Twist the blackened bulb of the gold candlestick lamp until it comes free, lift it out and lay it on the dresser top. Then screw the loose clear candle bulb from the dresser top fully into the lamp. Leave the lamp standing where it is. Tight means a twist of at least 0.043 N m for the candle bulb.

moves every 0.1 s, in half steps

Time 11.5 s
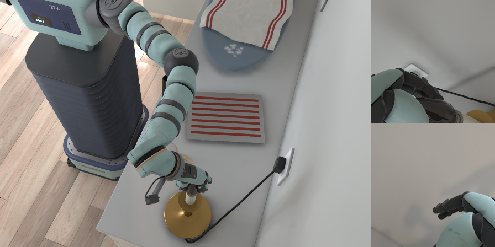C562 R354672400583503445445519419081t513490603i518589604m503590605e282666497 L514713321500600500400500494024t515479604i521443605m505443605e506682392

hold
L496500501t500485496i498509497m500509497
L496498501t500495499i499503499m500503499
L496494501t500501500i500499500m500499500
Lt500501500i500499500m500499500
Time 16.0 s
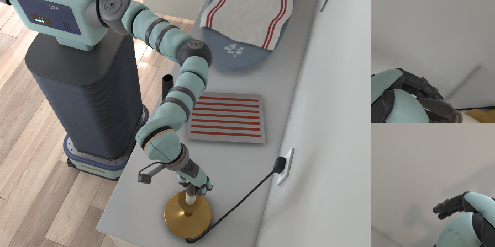C562 R354672399583503445445519419081t513490603i518589604m503590605e282666497 L514713321498600500404499527025t514479604i521443605m506442605e514683398

L499500504501430496500e444482455
L499498504501460498500
hold
hold
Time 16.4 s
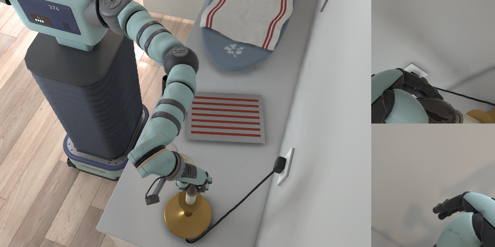C562 R354672399583502445445519419081t513490603i518589604m503590605e282666497 L514713321500600500400500494025t514480604i521443605m506442605e506681392

L499496504t499491498i499506498m499505498
L499494504t500497500i500502500m500502500
Lt500501500i500499500m500499500
Lt500501500i500498500m500499500
Lt500501500i500498500m500498500
L499496504500504500500t500502500i500498500m500498500
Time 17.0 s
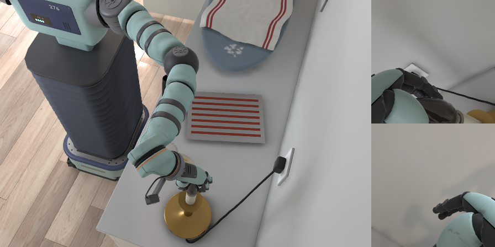C562 R354672400583502445445519419081t513490603i518589604m503590605e282666497 L514713321500600500400500494029t514482604i521440605m506440605e506681392

L499496504500528500500t500506500i500493500m500494500
L499496502500556500500t499506500i499494500
L501496504498580501500t499504500
L501496504499598502500e559494565
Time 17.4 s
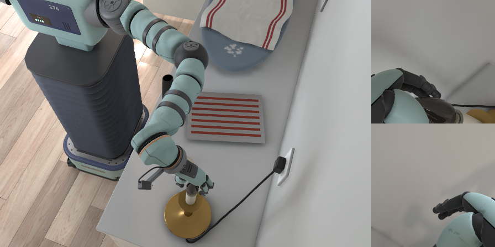C562 R354672399583502445445519419081t513490603i518589604m503590605e282666497 L514713321500600500405500533040t514487604i521434606m506434605e515682399

L501496504501606502500
L499496504500608500500
L499496502499610502500
L498496501499610502500
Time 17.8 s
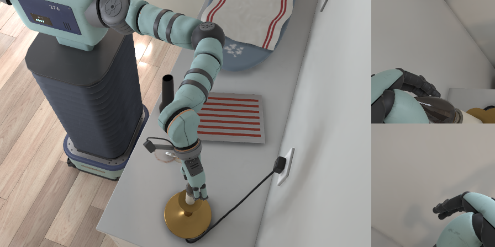C562 R354672400583502445445519419081t513490603i518589604m503590605e282666497 L514713321500600501460499592041t513487604i520434606m506434605e524679413

L500496500499608502500
L502496501499606502500
L501496502499606502500
L500496500499604502500
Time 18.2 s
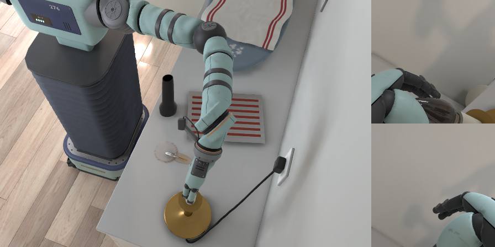C562 R354672400583503445445519419081t513490603i518589604m503590605e282666497 L514713321500600501540499591041t513487604i520434606m506434605e525682412

L498496501498592501500
L499496502500570500500
L497496505502538499500
L495496505499512498500
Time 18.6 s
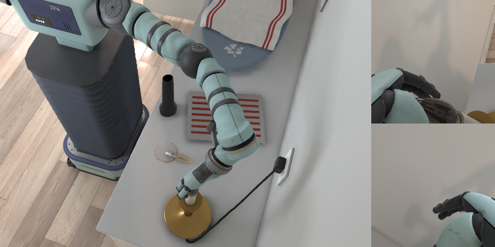C562 R354672399583503445445519419081t513490603i518589604m503590605e282666497 L514713321499600500581501559041t513487604i520434606m506434605e516687400

L497494505499502498500
hold
hold
hold
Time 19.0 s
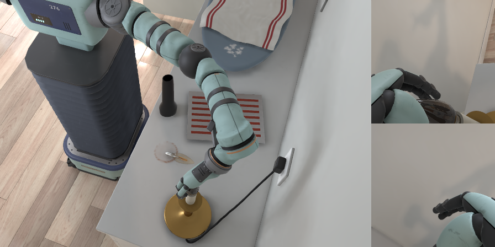C562 R354672400583502445445519419081t513490603i518589604m503590605e282666497 L514712321500600500581500558041t513487604i520434606m506434605e515687399

hold
hold
L501496502
hold
